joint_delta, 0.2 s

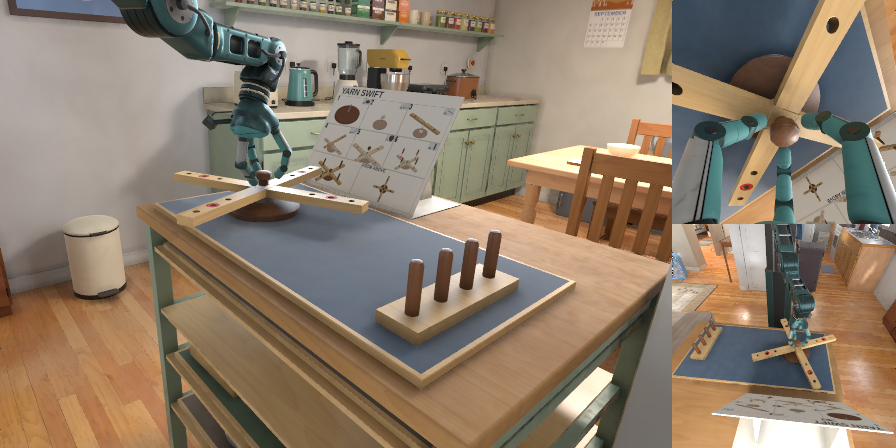R joints -21 45 39 0 -111 0, 554 180 98, 21 8 -97, 91 34 23, 47, tips 0 -32 152, 28 16 152, -27 16 152. Torso joints 823. Base. Camera 59 -661 332, 61 72 -34, 77 -63 4

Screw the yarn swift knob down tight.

R489493514361530186499t500501500i500500500m500500500 B500500500
